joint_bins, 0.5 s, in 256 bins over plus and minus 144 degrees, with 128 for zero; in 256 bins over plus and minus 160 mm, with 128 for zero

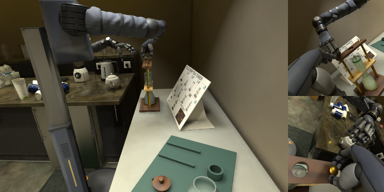R joints 80 -1 -80 55 112 -83 -77, 510 116 1185, 0 0 -100, -65 76 0, 20, tips 14 28 124, 24 63 125, 6 61 125, -10 40 65, -21 39 59. L joints -17 48 19 120 108 -59 -47, 405 257 1190, 20 -52 -83, -53 65 -54, 96, tips 15 12 123, 21 -106 124, 4 -106 125, -13 -107 122, -28 -104 102. Torso joints 926. Camera 27 -992 1383, 34 86 -37, 92 -39 -7

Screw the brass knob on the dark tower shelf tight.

131 139 119 153 110 154 183 9 130 131 127 127 125 127 128 126 127 128 128 125 129 129 126 128 128 128 128 128 128 128 255 128 128 128 128 128 128 128 128 128 128 128 128 128 128 128 128
